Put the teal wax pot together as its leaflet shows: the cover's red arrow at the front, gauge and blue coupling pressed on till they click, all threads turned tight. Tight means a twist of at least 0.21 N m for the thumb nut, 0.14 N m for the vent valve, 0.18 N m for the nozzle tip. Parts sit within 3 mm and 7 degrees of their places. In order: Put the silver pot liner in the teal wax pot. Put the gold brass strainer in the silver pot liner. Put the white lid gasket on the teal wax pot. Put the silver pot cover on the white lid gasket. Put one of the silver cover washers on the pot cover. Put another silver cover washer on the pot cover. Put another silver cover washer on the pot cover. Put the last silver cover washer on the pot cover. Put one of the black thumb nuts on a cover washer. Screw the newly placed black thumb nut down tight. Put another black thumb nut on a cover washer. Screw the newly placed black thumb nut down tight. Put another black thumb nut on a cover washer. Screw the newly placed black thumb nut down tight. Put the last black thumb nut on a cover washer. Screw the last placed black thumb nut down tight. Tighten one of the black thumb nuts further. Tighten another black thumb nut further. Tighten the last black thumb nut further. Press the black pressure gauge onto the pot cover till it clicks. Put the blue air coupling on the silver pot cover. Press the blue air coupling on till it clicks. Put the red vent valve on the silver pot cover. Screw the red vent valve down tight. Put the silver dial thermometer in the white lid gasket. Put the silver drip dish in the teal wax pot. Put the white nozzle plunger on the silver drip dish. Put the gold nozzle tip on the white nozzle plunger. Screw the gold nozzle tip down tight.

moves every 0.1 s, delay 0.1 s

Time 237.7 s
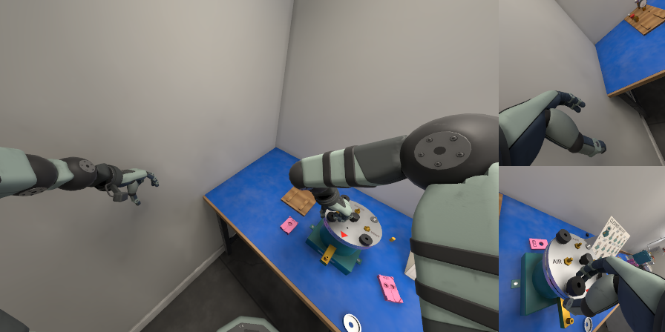C542 R568624321501600499599499488040t513513604i520566606m505566606r492534554e558529283 L417605330500600500475500403064t512499605i520422605m505422606r491466555e422511256

R501499498500450501500
R501499498500450501500
R501500498500449501500
R501500499501450500500
R501500499501453500500e561505474
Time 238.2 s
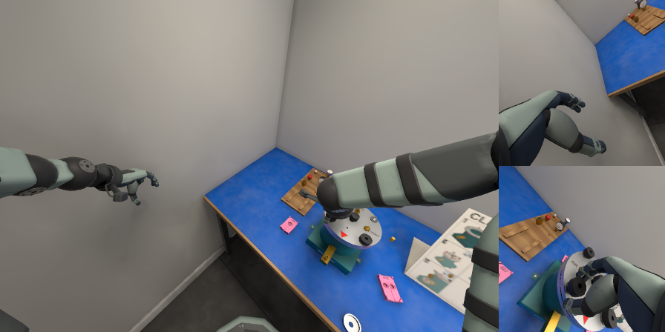C542 R568624321501600498572501569040t513513604i520566606m505566606r492534556e570521272 L417605330500600500475500403064t512499605i520422605m505422606r491466555e422511256

R501499499500456500500
R502499499500466500500
R501499499501484500500
hold
hold
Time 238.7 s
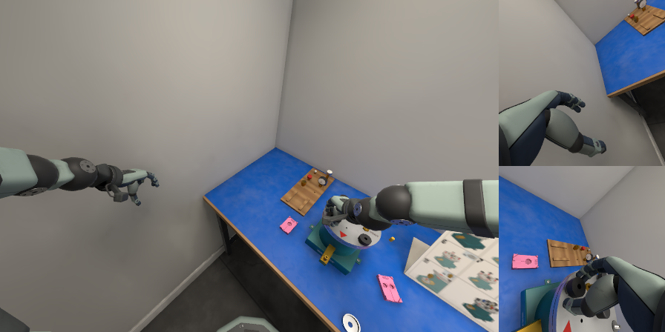C542 R568624321501600500514500599040t513513604i520566606m505566606r492534556e595526259 L417605331499600500475500403064t512499605i520422605m505422606r491466555e421511256

R499500499
Rt500497500i500503500m500503500
Rt500493500i500506500m500507500
Rt500490500i500510500m500510500
Rt500490500i500510500m500510500
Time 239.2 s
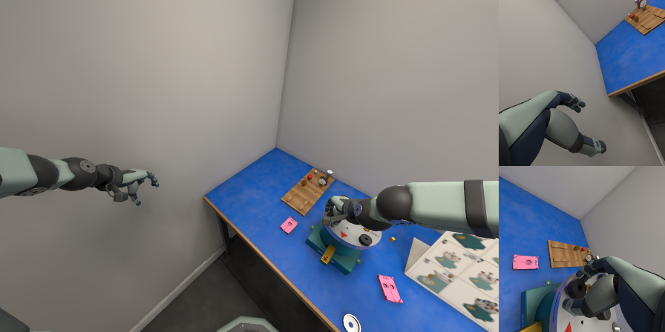C542 R568624321501600500514500599044t513511604i520568606m505568606r492534556e596526259 L417606330500600500475500403064t512499605i520422605m505422606r491466555e422511256

hold
hold
hold
hold
R501499503
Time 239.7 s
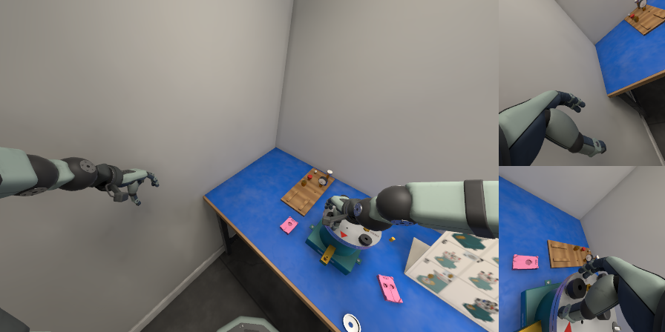C542 R568624321501600500514500599064t513501605i520578606m506578606r492534556e596526259 L417606330500600500475500403064t512499605i520422605m505422606r491466555e422511256

R503497509
R503497513
R502498513
R499499511
R494499508500500500500
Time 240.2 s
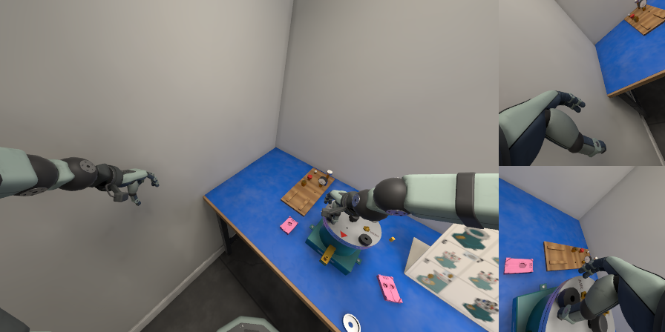C542 R569624326502600499514501599067t513498604i520578606m506578606r492534556e595526261 L417606330500600500475500403064t512499605i520422605m505422606r491466555e422511256

R492498508
R494499511t501506501
R498499513t501508501
R504499513t499509501
R509499509t497511501
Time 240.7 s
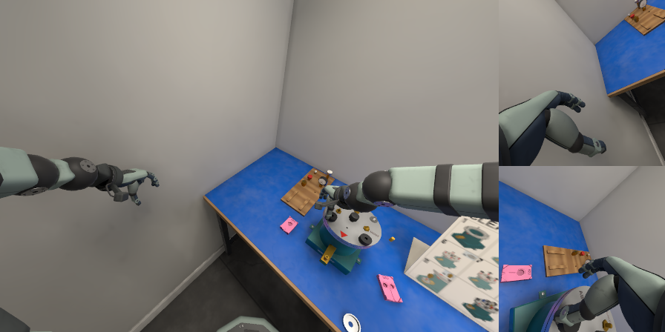C542 R566624332501600499514501599069t516496604i520578606m506578606r492534556e592527265 L417606331500600500475500403064t512499605i520422605m505422606r491466555e422511257

R513500505
R515500500t492507500
R514500494t491503500
R511500490t490499500
R507501487t492494500
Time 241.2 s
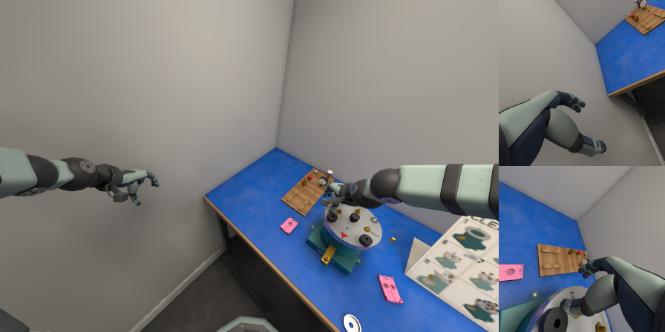C542 R571623333501600500514500599054t514511605i520578606m506578606r492534556e594528264 L417606330500600500475500403064t512499605i520422605m505422606r491466555e422511256

R503501486t494490499
R498501485t498487499
R493500487t501486499
R489500491t505487499
R486499497t507490499
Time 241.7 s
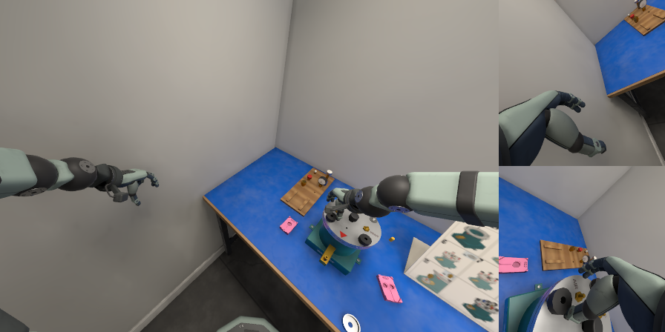C542 R571624328502600499514500599062t504503604i520578606m506578606r492534556e596527261 L417605330500600500475500403064t512499605i520422605m505422606r491466555e421511256

R486499502t510494500
R489499506t510498500
R493499510t510502501
R498499512t507505501
R503499511t504507501
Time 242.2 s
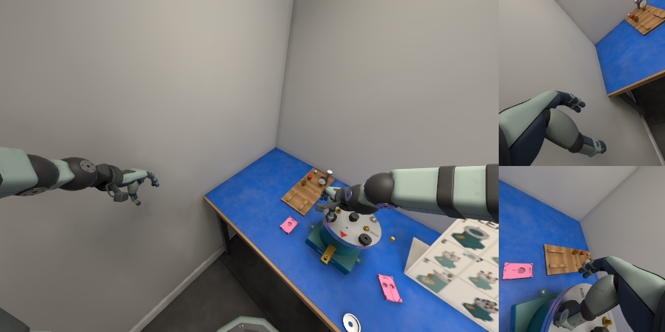C542 R567624330502600499514501599072t515493603i520578606m506578606r492534556e592526265 L417606331500600500475500403064t512499605i520422605m505422606r491466555e422511257

R507500509t500508501
R511500505t497507501
R513500500t494507501
R515500496t493506501
R514501491t491504500
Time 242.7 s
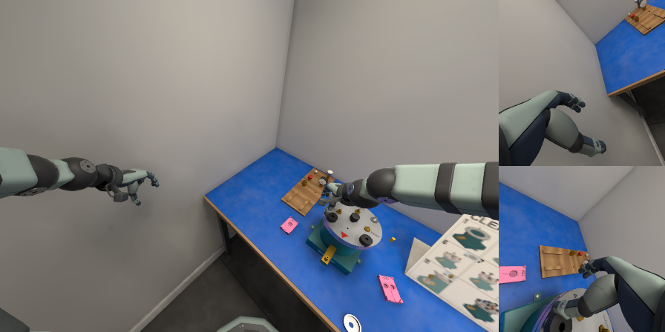C542 R570623334501600499514500599063t525503604i520578606m506578606r492534556e593528265 L417606330500600500475500403064t512499605i520422605m505422606r491466555e423511256

R511501487t489498500e512504491
R506502484t487493500e509503493
R501502483t485487499
R495503483t484481499
R490503486t488475498
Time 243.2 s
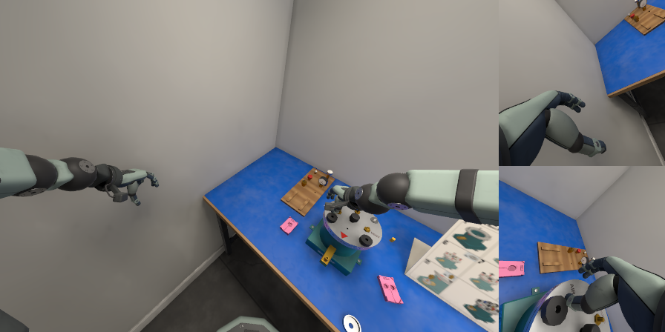C542 R572623329501600500515500599045t511520604i520578606m506578606r492534556e596528260 L417606330500600500475500403064t512499605i520422605m505422606r491466555e422511255

R487502491t496471498
R486501498t503476497
R488500506t508486499
R493500510t509502502
R499500510t510510504
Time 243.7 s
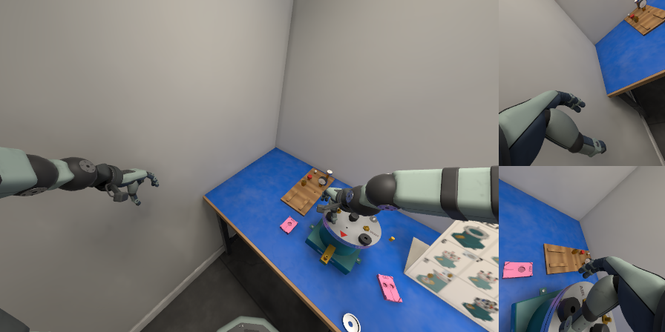C542 R567624329502600499514501599077t504488601i520578606m506578606r492534556e593527264 L417605331500600500475500403064t512499605i520422605m505422606r491466555e422511256

R504499510t509514503
R509499509t505516502
R513500507t500516501
R514501502t495513501
R514501496
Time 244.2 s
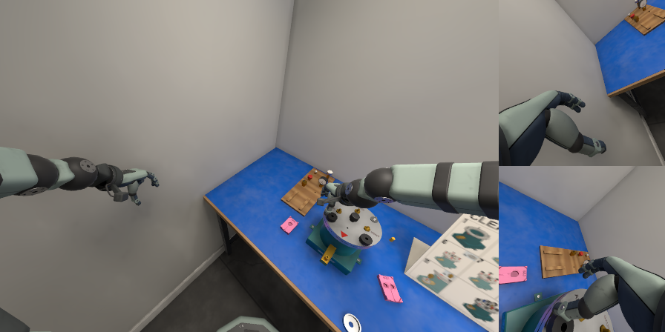C542 R569624334501600499514501599062t522503604i520578606m506578606r492534556e593528266 L417606331500600500475500403064t512499605i520422605m505422606r491466555e423511256

R513500490500499500500t491503500
R509500486t490499500
R504501485t490493500
R498501484t492488500
R493501486t496484500
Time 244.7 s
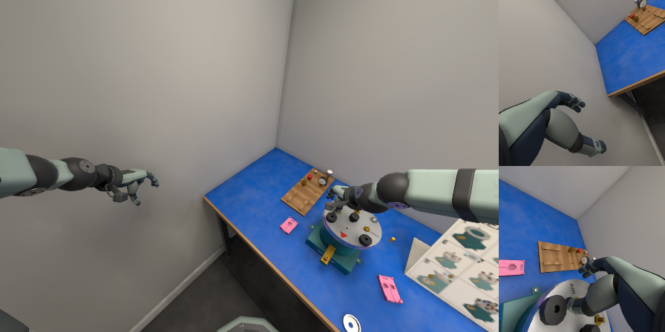C542 R573624330501600500514500599049t509516604i520578606m506578606r492534556e596528261 L417605330500600500475500403064t512499605i520422605m505422606r491466555e422511256

R489501490t501482499
R486500495t505483499
R485500501t510488500
R488499506t512494500
R492499510t512500501
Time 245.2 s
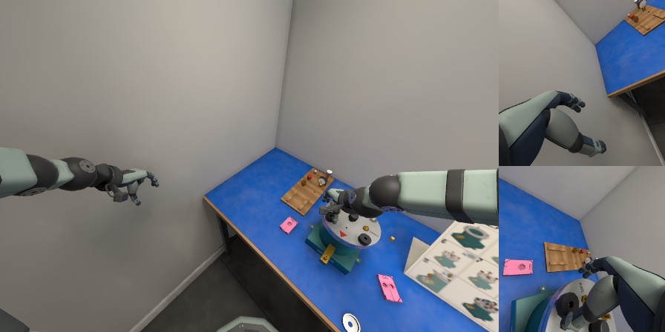C542 R567624328501600499513501599072t505493603i520578606m506578606r492534556e593527263 L417605331500600500475500403064t512499605i520422605m505422606r491466555e422511256

R498499511t510504501
R504499511t506507501
R508500509t502508501
R511500505t498509501
R513500500t495508501
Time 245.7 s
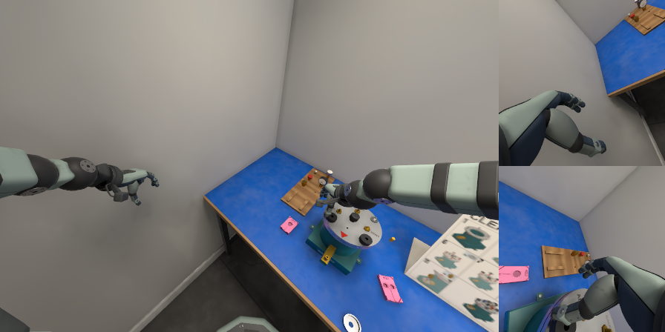C542 R568624333501600499514501599069t522496604i520578606m506578606r492534556e592527266 L417606331500600500475500403064t512499605i520422605m505422606r491466555e422511256

R515500495t494506501
R514500491
R511501487t488499500
R507502485t486494500
R502502483t485488500
